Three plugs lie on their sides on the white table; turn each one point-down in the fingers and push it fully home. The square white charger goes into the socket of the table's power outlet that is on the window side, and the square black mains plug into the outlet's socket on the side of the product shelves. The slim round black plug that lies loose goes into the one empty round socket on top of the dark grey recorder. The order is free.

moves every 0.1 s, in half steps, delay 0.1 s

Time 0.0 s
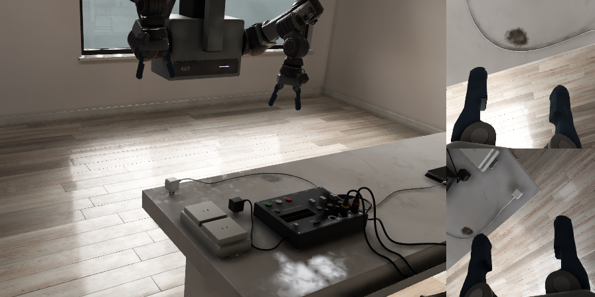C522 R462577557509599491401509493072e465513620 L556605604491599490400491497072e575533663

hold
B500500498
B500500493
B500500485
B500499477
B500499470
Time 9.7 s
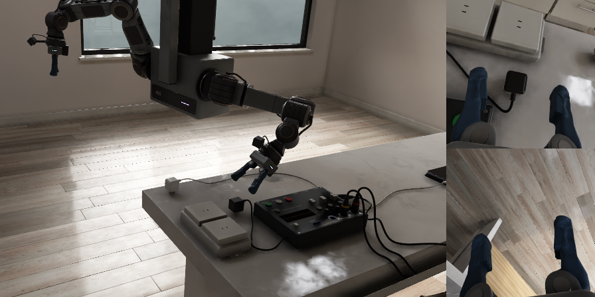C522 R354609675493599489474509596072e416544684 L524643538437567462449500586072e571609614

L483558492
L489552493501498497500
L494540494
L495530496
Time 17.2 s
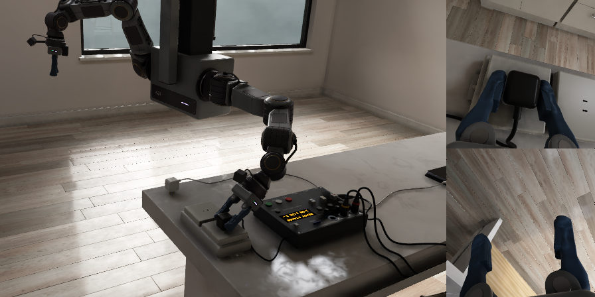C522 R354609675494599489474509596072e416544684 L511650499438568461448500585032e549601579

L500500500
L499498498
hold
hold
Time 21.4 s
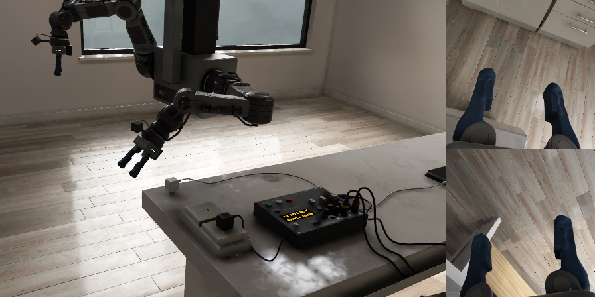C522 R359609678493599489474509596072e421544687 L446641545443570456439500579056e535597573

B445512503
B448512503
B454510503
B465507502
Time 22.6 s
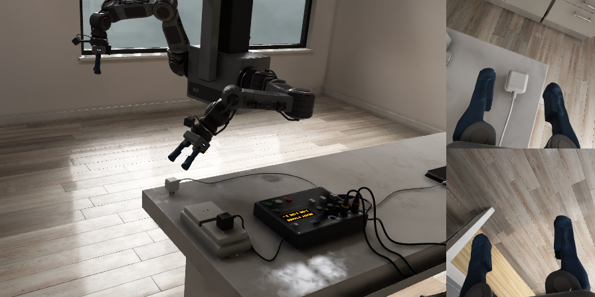C522 R388609694494599489472509596072e450544704 L478641563444570455438500579056e566597591

L490530495500502500500
L483548492500504500500
L480558491
L483560492500504500500
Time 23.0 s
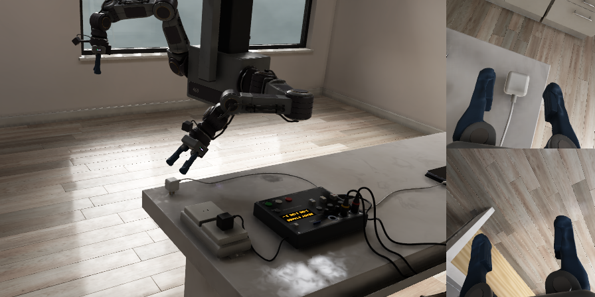C522 R388609694494599489472509596072e450544704 L476644562444570456439500579056e565598591

L489552493
L494542494
L496532498
L499518498
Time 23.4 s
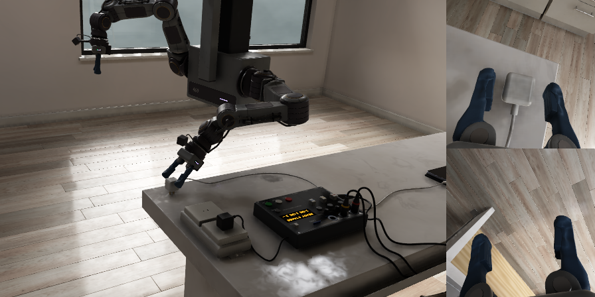C522 R388609694494599489472509596072e450544704 L473655560443570457440500580056e562601590

L500508500
hold
L500500500500500500460
L500500500500500500460
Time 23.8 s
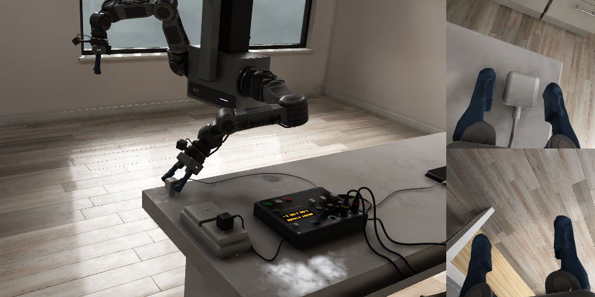C522 R388609694494599489472509596072e450544704 L473658560443570457440500580056e562602590

L500500500500500500460
L500500500500500500460
L500500500500500500460
L500500500500500500466
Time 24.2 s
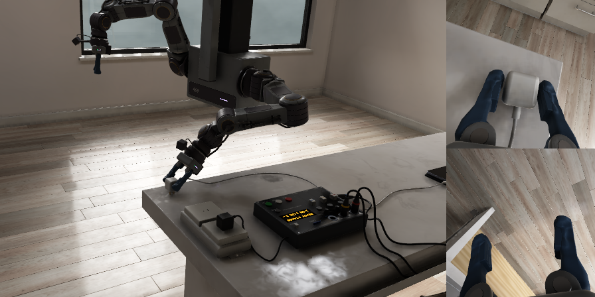C522 R388609694494599489472509596072e450544704 L473658560443570457440500580034e562602590

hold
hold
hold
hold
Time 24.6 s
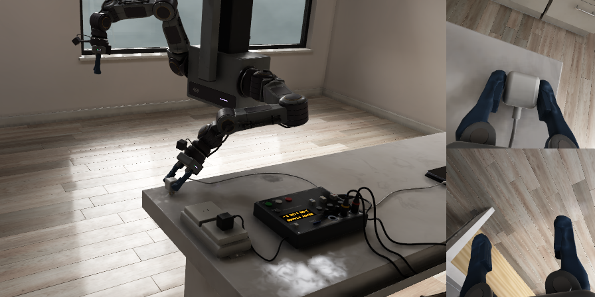C522 R388609694494599489472509596072e450544704 L473658560443570457440500580033e562602590

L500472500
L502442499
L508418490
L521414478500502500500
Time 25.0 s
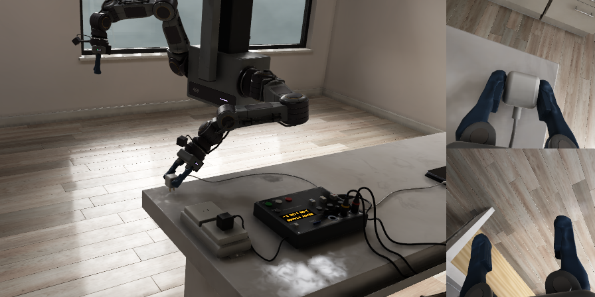C522 R388609694494599489472509596072e450544704 L473653560442570457440500580032e562601590

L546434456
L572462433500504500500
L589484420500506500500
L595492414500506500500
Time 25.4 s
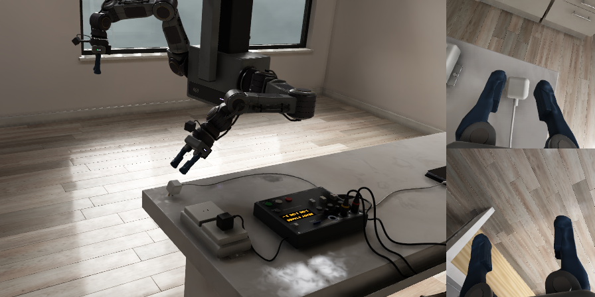C522 R388609694494599489472509596072e450544704 L481641553442570458441500581031e568597592

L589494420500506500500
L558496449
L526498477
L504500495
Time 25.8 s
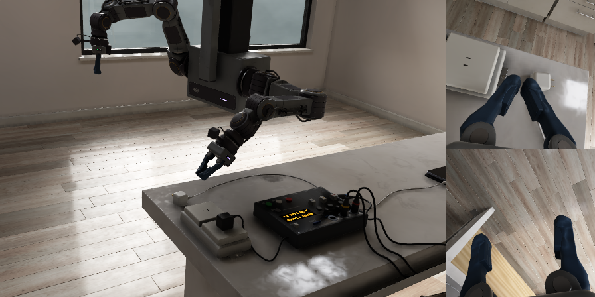C522 R388609694494599489472509596072e450544704 L495640540440570460444500583002e576598596

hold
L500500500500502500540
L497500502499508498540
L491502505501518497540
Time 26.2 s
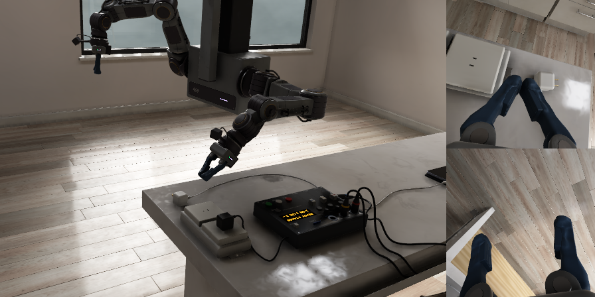C522 R388609694494599489472509596072e450544704 L497640539440570461445500583000e576598596

L486502508500528496540
L483502510499536494540
L483504510499540494534
L481504511500542493500
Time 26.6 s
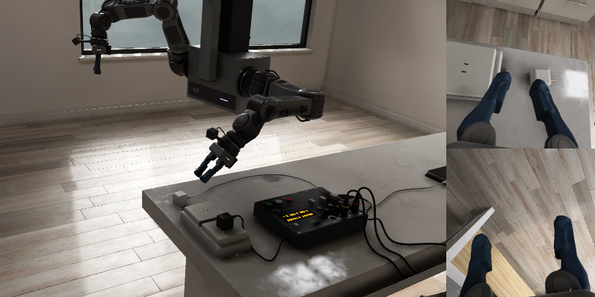C522 R388609694494599489472509596072e450544704 L495640540437571470458502591027e574598595

L481504511500542493500
L481504511500542493500
L481504511499542494500
L484504512498542492500
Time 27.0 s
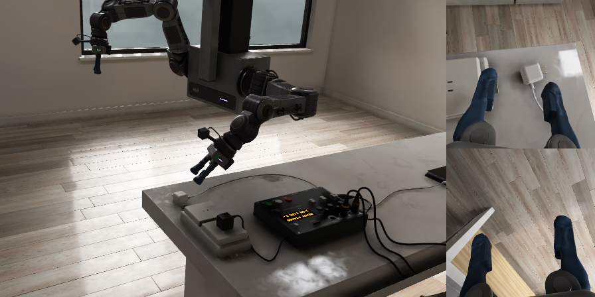C522 R388609694494599489472509596072e450544704 L491641542434574487484503599052e567596592

L484504512498544492500
L483506510499544491500
L481504511500542493500
L481504511500542493500
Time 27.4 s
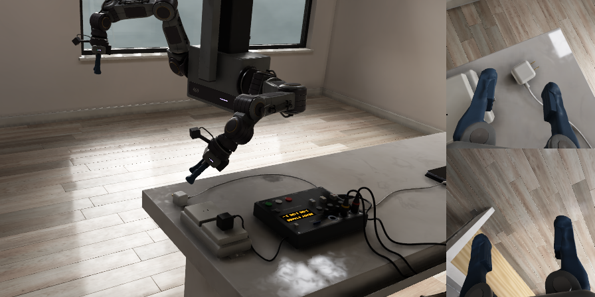C522 R388609694494599489472509596072e450544704 L488642544436577504512504599052e557593589

L484504512500542493500
L484504512499542494500
L483504510499542494500
L483504510498542492500
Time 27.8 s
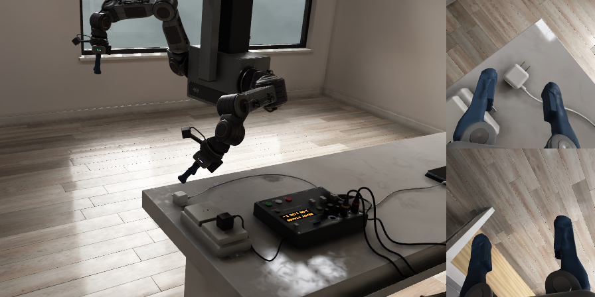C522 R388609694494599489472509596072e450544704 L485643546443579521538503593052e541589588

L483502510498542492500
L485502509498542492500
L487504510500538493500
L490504511500534493500
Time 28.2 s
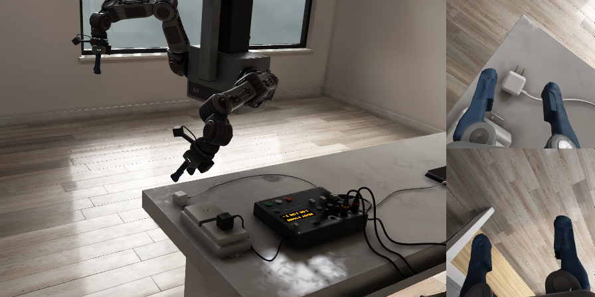C522 R388609694494599489472509596072e450544704 L482643548454582533561503579052e526590591

L491504508500526496500
L494502506501520497500
hold
hold
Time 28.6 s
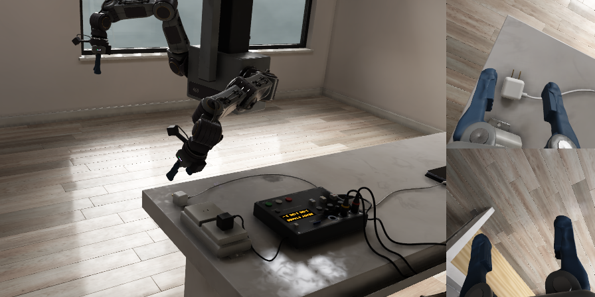C522 R388609694494599489472509596072e450544704 L480643550463584541574500567052e520594592

hold
L500502500500500500500
hold
L500502500500500500497
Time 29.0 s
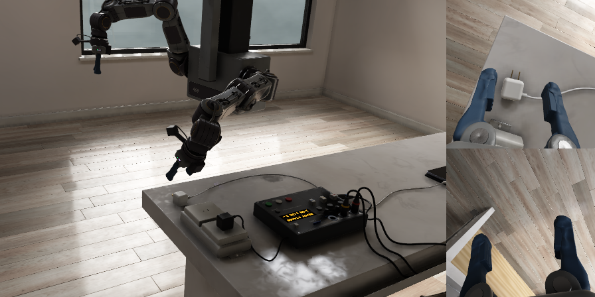C522 R388609694494599489472509596072e450544704 L480644550464584542576500565052e520595592

L501512497
L502528496
L504548495499500498500
L503560493
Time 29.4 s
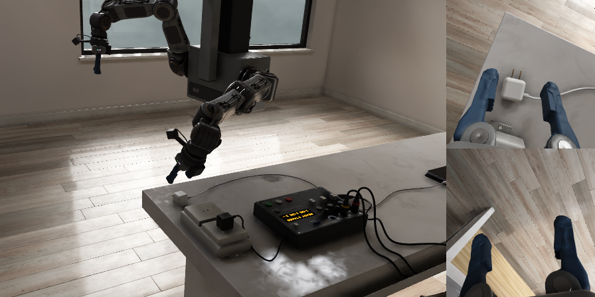C522 R388609694494599489472509596072e450544704 L480647549464584542576500565049e520597592

L501562495
L498556501498500501500
L497544502
L496532505
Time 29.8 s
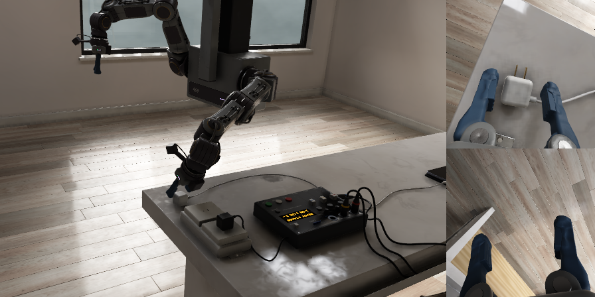C522 R388609694494599489472509596072e450544704 L481656549465584541576500565049e520604592

L497520502
hold
hold
L500500500500500500460
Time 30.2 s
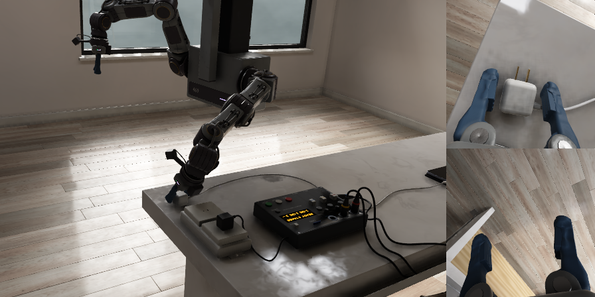C522 R388609694494599489472509596072e450544704 L480661550465584541576500565049e520606592

L500500500500500500460
L500500500500500500460
hold
L500500500500500500460
L500500500500500500464
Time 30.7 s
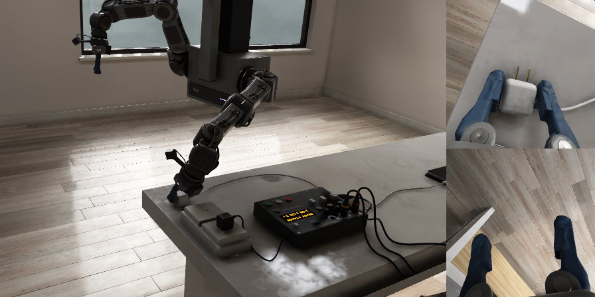C522 R388609694494599489472509596072e450544704 L480661550465584541576500565034e520607592

hold
hold
hold
hold
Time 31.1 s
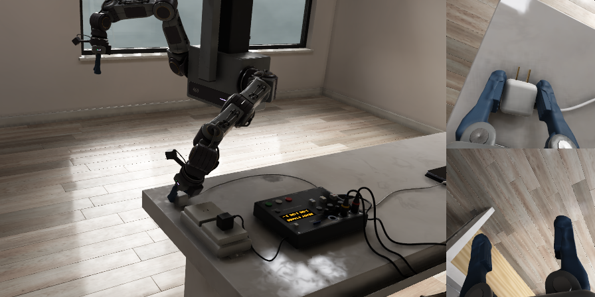C522 R388609694494599489472509596072e450544704 L480661550465584541576500565033e520607592

hold
hold
L499474498492500495500e491468501
L501450497484502489500
L503432493475502482500
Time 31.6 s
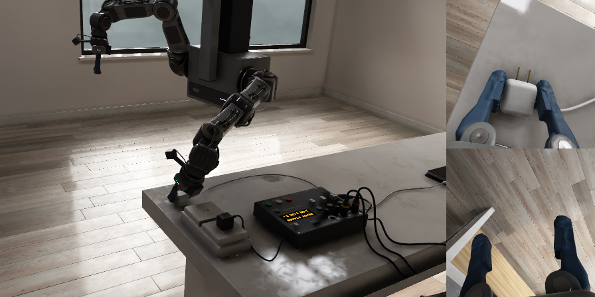C522 R388609694494599489472509596072e450544704 L480660549465585540576500565032e519605592

L509432492471504475500
L513448487467504473500
L517466482466504471500
L518478480465504472500
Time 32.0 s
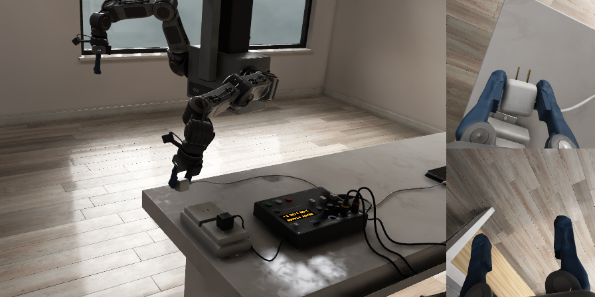C522 R388609694494599489472509596072e450544704 L481650548475593527577502564032e517590594

L520482479465504472500
L518482480466504474500
L517484478466502474500
L517482478466502474500
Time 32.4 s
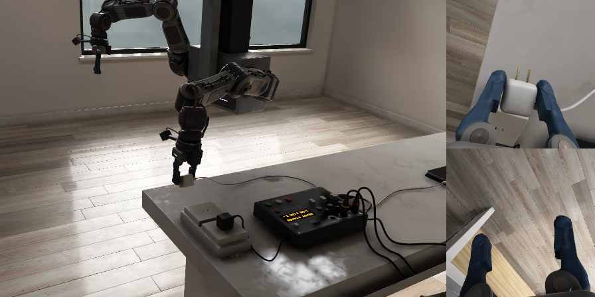C522 R388609694494599489472509596072e450544704 L484646545491599507579503562032e515583597

L517482478465504472500
L517480478465504472500
L517482478465504472500
L517480478464502475500
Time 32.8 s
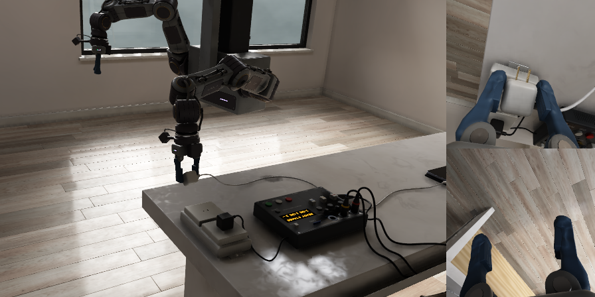C522 R388609694494599489472509596072e450544704 L487642540509598483581503559032e514579599

L517482478464502475500
L519486477466504474500
L519492474466504474500
L523502469466504474500
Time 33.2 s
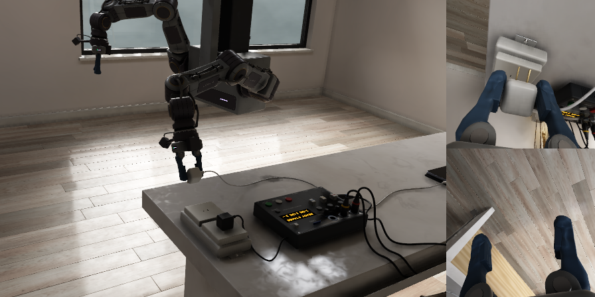C522 R388609694494599489472509596072e450544704 L491639536523589461582503557032e512576602

L526510466466504474500
L529514463466502474500
L528514465466502474500
L524514467468504478500
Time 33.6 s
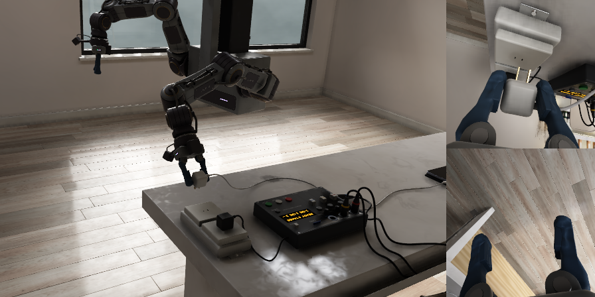C522 R388609694494599489472509596072e450544704 L495640530536574443584501555032e509578602

L520512471472504482500
L517510478479502485500
L511506484484502489500
L506502491
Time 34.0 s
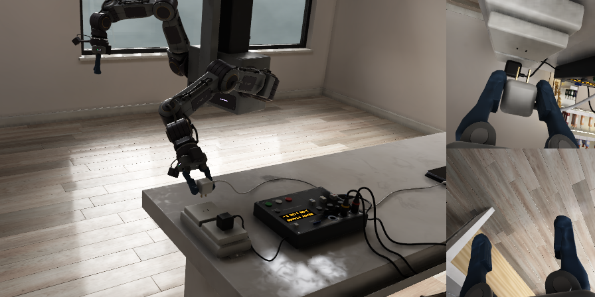C522 R388609694494599489472509596072e450544704 L499642525543558431585500553032e506584602

hold
hold
hold
L504514491507498503500
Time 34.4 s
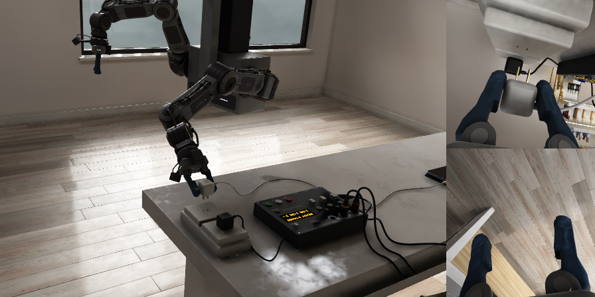C522 R388609694494599489472509596072e450544704 L500643523544554428585500552032e505585602

L507526481511498507500
L508532479515500510500
L506528482515500510500
L503520489511500507500
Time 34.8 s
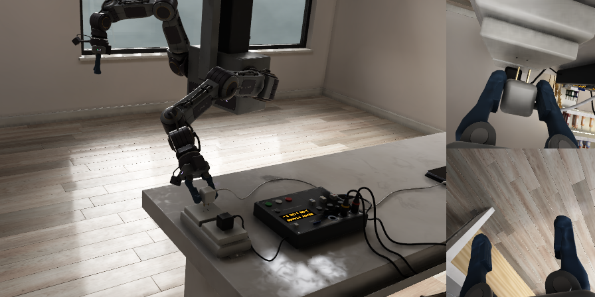C522 R388609694494599489472509596072e450544704 L501647521542560433585500553032e506589601

L500514496
L497506499
L496504498
L493504497
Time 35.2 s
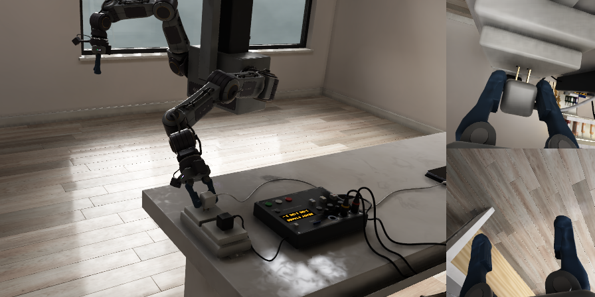C522 R388609694494599489472509596072e450544704 L501649520541564435585500553032e507591600

hold
L499502498
L502504496
L504504495
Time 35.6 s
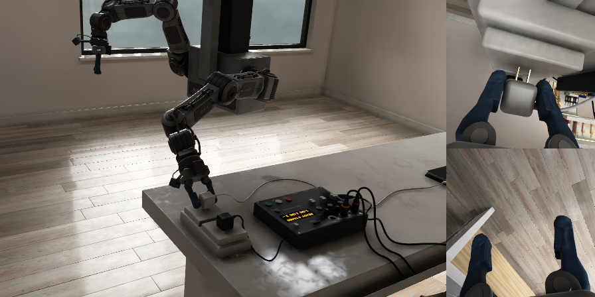C522 R388609694494599489472509596072e450544704 L501649519541564435585500553032e506592600

L506504494
L503504498493500497500
L499502503489500493500
L498504504485500490500
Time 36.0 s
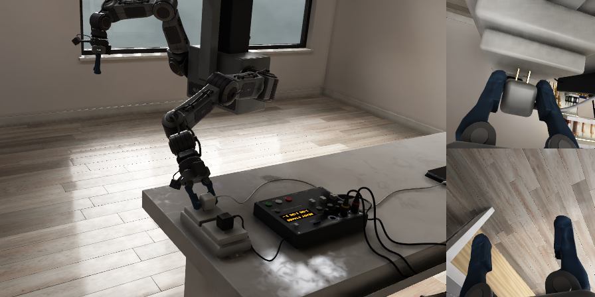C522 R388609694494599489472509596072e450544704 L501650519542562434585500553032e506592600

L496504505485502490500
L498504504489500493500
hold
L499502503
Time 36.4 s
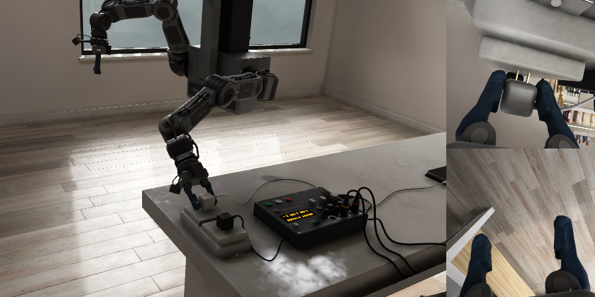C522 R388609694494599489472509596072e450544704 L501650519545554429585500553032e504594601

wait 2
L501506502
L501508502
L501510502
L501510502
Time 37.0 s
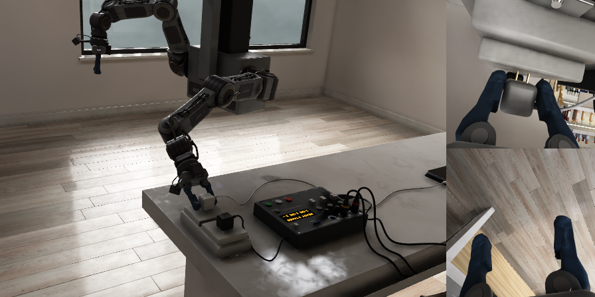C522 R388609694494599489472509596072e450544704 L501650519545554428585500553032e504595601

hold
L500502500502500499513
hold
hold
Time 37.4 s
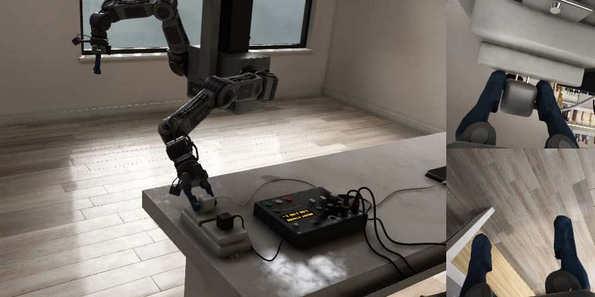C522 R388609694494599489472509596072e450544704 L501651519545554429585500553032e504596601

hold
hold
hold
L500498500501500502500
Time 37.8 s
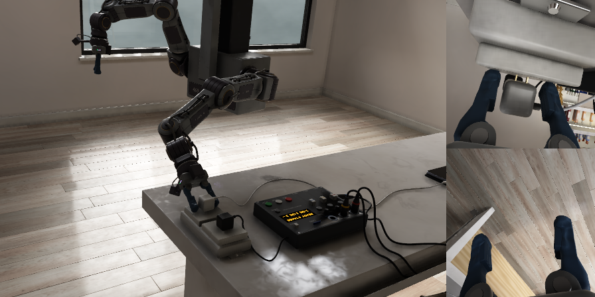C522 R388609694494599489472509596072e450544704 L501651519545554429585499553045e504596601

L497490507504500502500
L492478514509500506500
L486468523512500509500
L484462524516500511500
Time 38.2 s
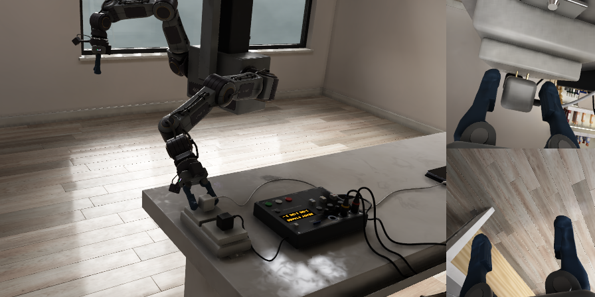C522 R388609694494599489472509596072e450544704 L500650520544556430585500553045e504593601

L495462510522500513500
L506466491525500515500
L514470477525500515500
L516476476523500514500
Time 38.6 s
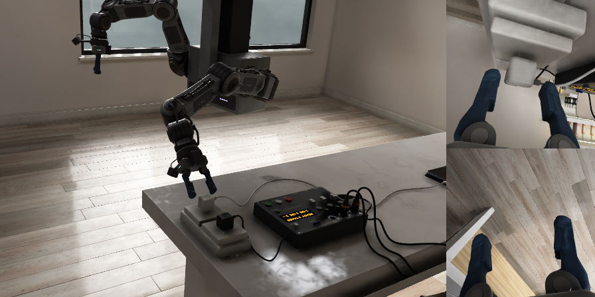C522 R388609694494599489472509596072e450544704 L499643523539568438585500553045e507585601

L512480481518500510500
L511486487512500509500
L505492492
hold
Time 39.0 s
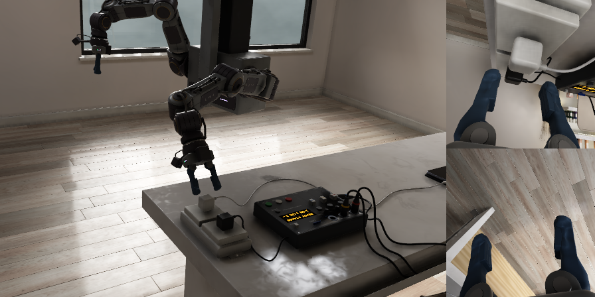C522 R388609694494599489472509596072e450544704 L501639519534577446585500553045e510585599

hold
L500500500500500500460
L500500500500500500460
L500500500500500500460
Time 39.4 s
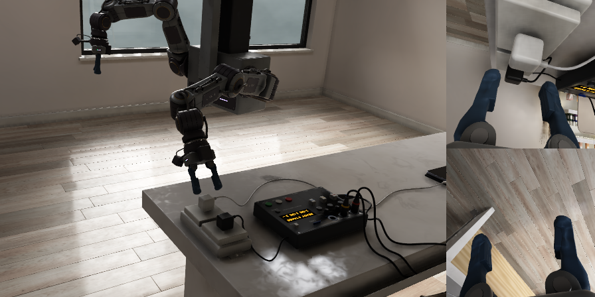C522 R388609694494599489472509596072e450544704 L502639519533578447585500553045e510585599

hold
L500500500500500500461
hold
hold
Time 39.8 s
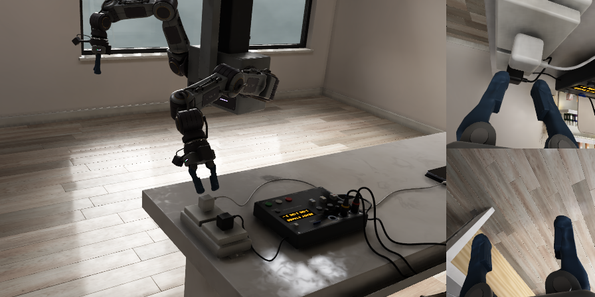C522 R388609694494599489472509596072e450544704 L502639519533578447585500553021e510585599

hold
hold
hold
L500502500
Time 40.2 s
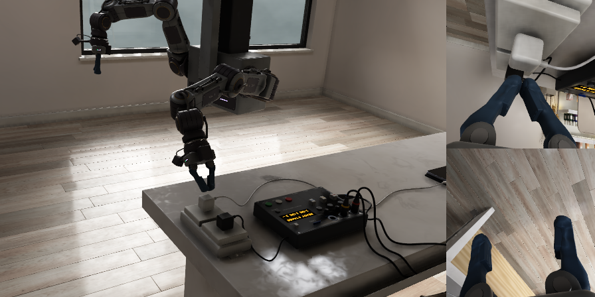C522 R388609694494599489472509596072e450544704 L502639518533578447585500553000e510585599

L500508500
L500514500
L500512500
hold
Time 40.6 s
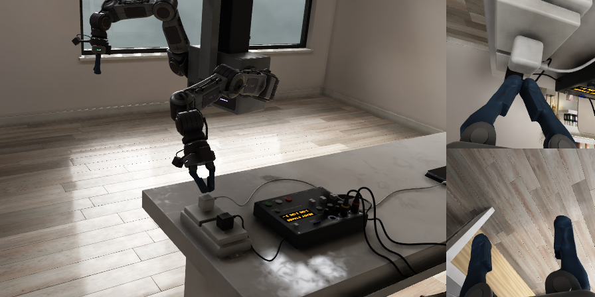C522 R388609694494599489472509596072e450544704 L502640518533578447585500553000e510586599

hold
hold
L500504500
L500510500
L500512500
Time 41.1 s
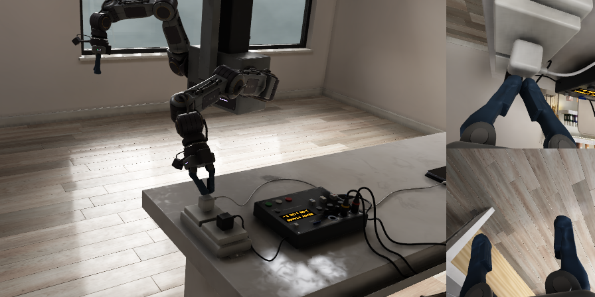C522 R388609694494599489472509596072e450544704 L502641518533578447585500553000e510586599

L500512500
L501512502
L499514503
L500516504
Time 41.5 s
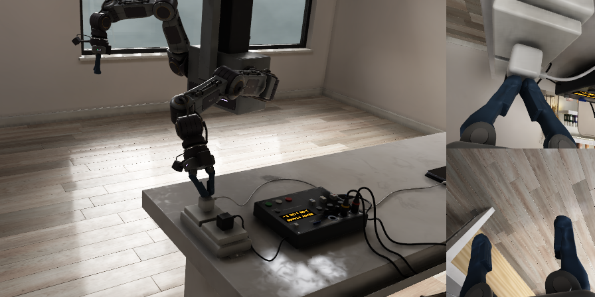C522 R388609694494599489472509596072e450544704 L502643518533578447585500553000e510587598

L500516504
L501516506
L501518506
hold
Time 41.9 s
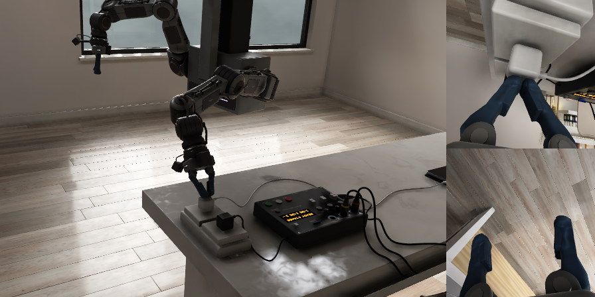C522 R388609694494599489472509596072e450544704 L502643519533578447585500553000e511586598

L502518503
L502518503
hold
L504518502
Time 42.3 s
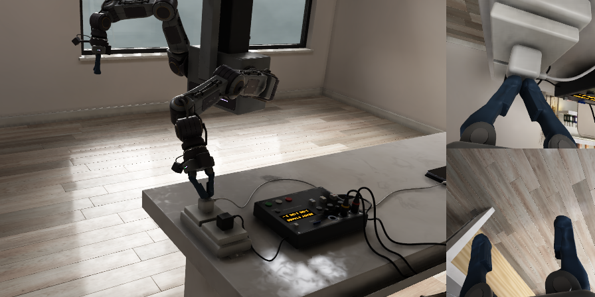C522 R388609694494599489472509596072e450544704 L501644519533578447585501553000e511586598

hold
L504518502
L502518503
hold
